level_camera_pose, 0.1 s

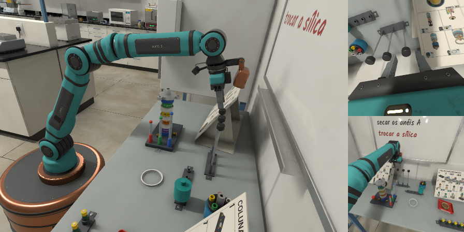R 206 327 719, 27 96 -8, 28 0 96, 49. Camera 588, 3 49 87, 100 -7 0
R552582430527596492528500596049

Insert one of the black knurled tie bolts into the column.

R552582430528596492528500596049
